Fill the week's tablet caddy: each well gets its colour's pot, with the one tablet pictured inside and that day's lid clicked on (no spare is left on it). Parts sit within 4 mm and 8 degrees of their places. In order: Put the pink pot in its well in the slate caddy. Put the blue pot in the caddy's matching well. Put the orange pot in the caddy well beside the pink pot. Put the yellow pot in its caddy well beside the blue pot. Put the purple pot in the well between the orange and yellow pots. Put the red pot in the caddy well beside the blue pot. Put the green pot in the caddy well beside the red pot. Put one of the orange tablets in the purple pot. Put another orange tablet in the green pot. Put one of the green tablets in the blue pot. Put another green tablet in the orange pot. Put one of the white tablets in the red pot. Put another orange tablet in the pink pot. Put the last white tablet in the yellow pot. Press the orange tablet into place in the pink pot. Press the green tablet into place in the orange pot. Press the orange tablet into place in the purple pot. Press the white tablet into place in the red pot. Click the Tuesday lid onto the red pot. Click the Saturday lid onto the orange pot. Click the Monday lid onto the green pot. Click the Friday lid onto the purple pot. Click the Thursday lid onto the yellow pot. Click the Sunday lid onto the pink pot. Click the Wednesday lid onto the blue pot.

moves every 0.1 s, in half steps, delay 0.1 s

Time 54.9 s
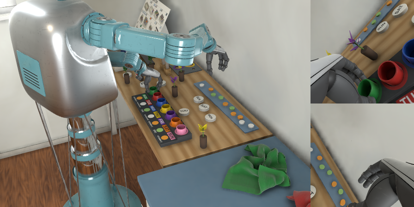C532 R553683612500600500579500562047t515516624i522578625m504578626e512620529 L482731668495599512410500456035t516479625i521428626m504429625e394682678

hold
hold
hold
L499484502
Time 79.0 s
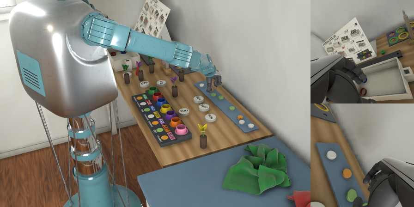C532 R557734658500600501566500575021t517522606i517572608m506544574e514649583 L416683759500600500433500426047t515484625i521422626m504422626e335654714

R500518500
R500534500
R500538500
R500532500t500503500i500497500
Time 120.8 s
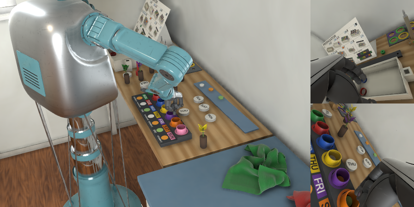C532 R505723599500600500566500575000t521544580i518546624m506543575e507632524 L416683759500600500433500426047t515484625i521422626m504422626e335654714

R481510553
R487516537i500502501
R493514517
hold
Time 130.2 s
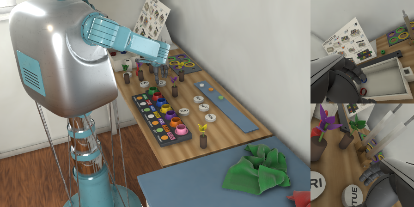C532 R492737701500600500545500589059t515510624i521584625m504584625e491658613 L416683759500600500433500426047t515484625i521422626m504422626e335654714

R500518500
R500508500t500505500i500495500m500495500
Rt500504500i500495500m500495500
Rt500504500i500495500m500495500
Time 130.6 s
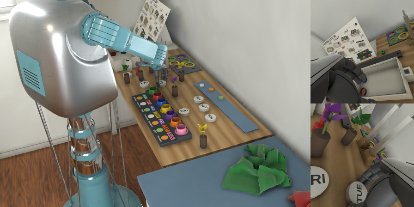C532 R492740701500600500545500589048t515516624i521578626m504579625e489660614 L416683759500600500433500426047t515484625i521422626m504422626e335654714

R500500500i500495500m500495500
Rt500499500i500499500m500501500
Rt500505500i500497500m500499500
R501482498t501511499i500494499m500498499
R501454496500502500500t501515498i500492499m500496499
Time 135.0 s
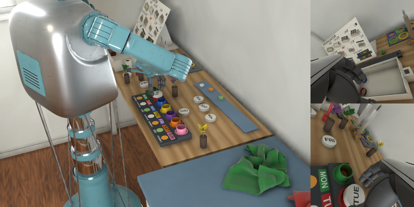C532 R486725653500600500556500583054t514512624i521581625m504581625e511657572 L416683759500600500433500426047t515484625i521422626m504422626e335654714

R474508460e496506478
R480520472e495506487
R492524490e493508495
R498524499e494510501
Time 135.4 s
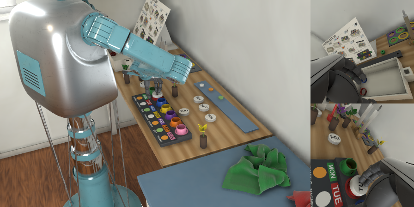C532 R482726647500600500556500583053t515512624i521581625m504581625e510658569 L416683758500600500433500426047t515484625i521422626m504422626e335654714

R499530497i500501500e494510501
R498528496
Ri500504501m500503502
Rm500504502
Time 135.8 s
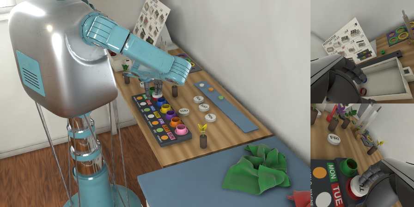C532 R483727648501600503556497583051t515512624i521578624m504579624e509659568 L416683758500600500433500426047t515484625i521422626m504422626e335654714

Ri501505501m501505502
Ri501506501
R499524494492500504500m501506502
R499508494i501506501
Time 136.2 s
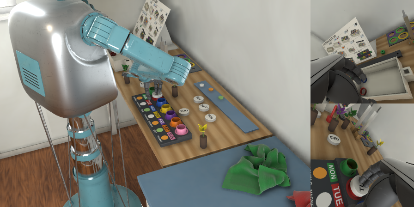C532 R482727648502600503556496583051t515512624i521579625m504579624e509659568 L416683758500600500433500426047t515484625i521422626m504422626e335654714

R499488494i501506501m501506502
R503468499m500505502
R510454500i500499500m500501500
R532454493i500497499m499497499
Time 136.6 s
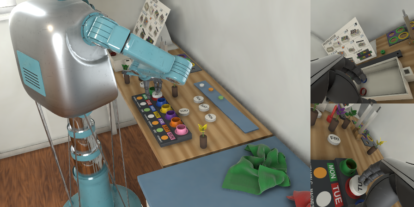C532 R483723647500600500556500583058t515512624i522585626m505585627e511656568 L416683759500600500433500426047t515484625i521422626m504422626e335654714

R555462487t500497500i499500500m500499499e526454469
R577472482e525448459
R591482480i500502500m500501500e519450450
R598490477e513454449
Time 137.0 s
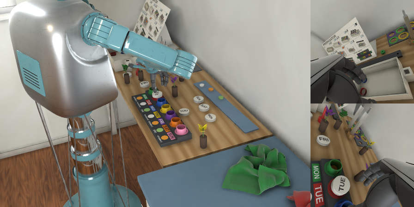C532 R495715644500600500556500583059t515510624i521585626m504584625e516646559 L416683759500600500433500426047t515484625i521422626m504422626e335654714

R599496475e509460455
R599504475e504468462
R598510477e503474471
R598516477e502480479
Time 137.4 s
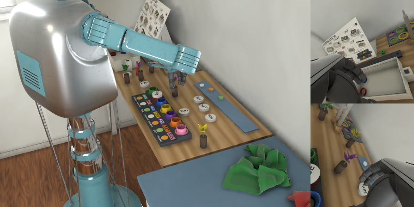C532 R517715639499600500556500583059t515510624i521585625m504584625e517639551 L416683759500600500433500426047t515484625i521422626m504422626e335654714

R593526477e501488488
R587536479e500498500
R576546481e500506510
R552550487
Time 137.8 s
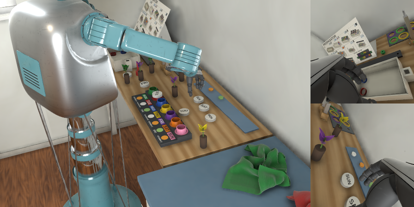C532 R536721634499600500556500583059t515510624i521585625m504584625e518638551 L416683759500600500433500426047t515484625i521422626m504422626e335654714

R529548493
R511530498
R503510499
hold
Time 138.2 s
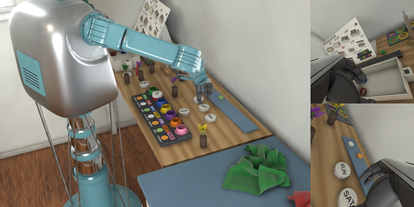C532 R542729633499600500556500583059t515510624i521585625m504584625e517641553 L416683759500600500433500426047t515484625i521422626m504422626e335654714

hold
hold
hold
R500522500
R500542500
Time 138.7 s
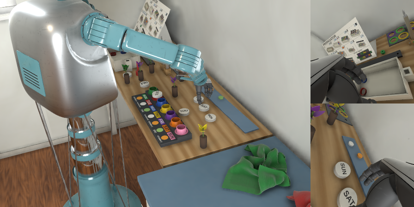C532 R542732632500600500556500583059t515510624i521585625m504584625e517642553 L416683759500600500433500426047t515484625i521422626m504422626e335654714

R500546500
R500538500t500504500i500497500m500497500
R499526502t500506500i500495500m500495500
R500514500i500495500m500495500
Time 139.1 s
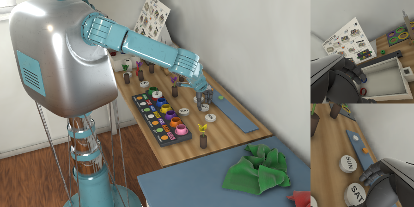C532 R542739633500600500556500583055t515512624i521582625m504582626e515647556 L416683759500600500433500426047t515484625i521422626m504422626e335654714

R500506500t500505500i500495500m500495500
Rt500504500i500495500m500495500
Ri500495500m500495500
Rt500499500i500499500m500499500
Rt500504500i500498500m500499500
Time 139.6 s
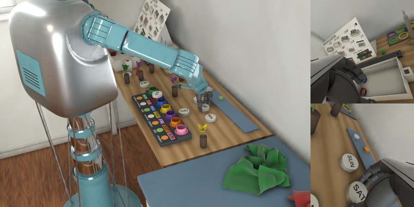C532 R542740633500600500556500583046t515515624i521577625m504576626e515647556 L416683759500600500433500426047t515484625i521422626m504422626e335654714

R500496500t500510499i499496499m500498499
R498476499t501515498i499493499m500496499
R496452495t501513498
R484436482t501514498i500491499m500494499
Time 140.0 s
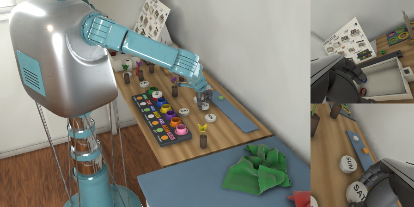C532 R541735632500600500556500583044t515518624i521577625m504577626e516644554 L416683759500600500433500426047t515484625i521422626m504422626e335654714

R469430467t501513498e502454443
R454438450e494456431
R443450437e486460425
R435466432
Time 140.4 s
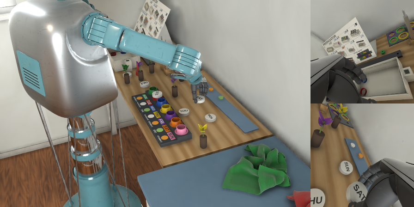C532 R532722622500600500556500583044t515517624i521576625m504576626e515635540 L416683759500600500433500426047t515484625i521422626m504422626e335654714

R432476429
R430488426
R430498426
R433512428
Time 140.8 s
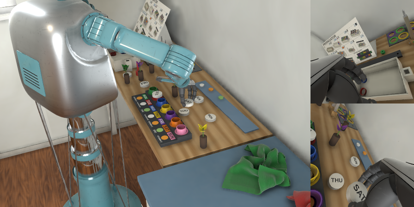C532 R517718607500600500556500583044t515517624i521576625m504576626e508630525 L416683759500600500433500426047t515484625i521422626m504422626e335654714

R437522433
R452532450
R470536470
R487526487
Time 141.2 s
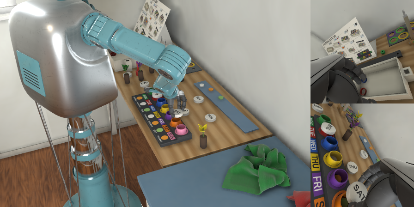C532 R507725595500600500556500583044t515517624i521576625m504576626e505629521 L416683759500600500433500426047t515484625i521422626m504422626e335654714

R496510495
hold
hold
hold
hold
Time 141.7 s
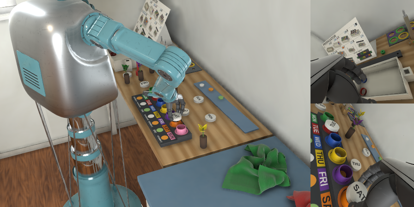C532 R506725595500600500556500583044t515517624i521576625m504576626e505629521 L416683759500600500433500426047t515484625i521422626m504422626e335654714

R502500501
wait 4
R499504497
R499508497
R498512499
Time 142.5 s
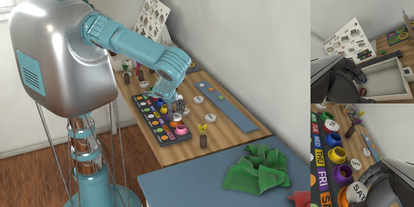C532 R507726595500600500556500583044t515517624i521576625m504576626e505630521 L416683759500600500433500426047t515484625i521422626m504422626e335654714

R500512500
R500510500
R500510500
R500508500
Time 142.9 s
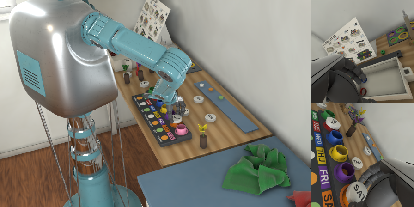C532 R507729595500600500556500583044t515517624i521576625m504576626e505631522 L416683759500600500433500426047t515484625i521422626m504422626e335654714

hold
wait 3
Rt500508499i500495499m500497499
R500498500t500501500i500499500m500499500
Rt500499500i500501500m500501500
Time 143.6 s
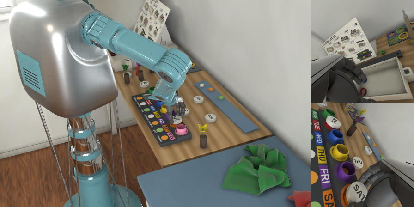C532 R506729595500600500556500583044t515517624i521576625m504576626e505632522 L416683759500600500433500426047t515484625i521422626m504422626e335654714

Rt500499500i500502500m500502500
Rt500498500i500502500m500503500
R500498500t500498500i500503500m500503500
R500488500t500497500i500503500m500503500
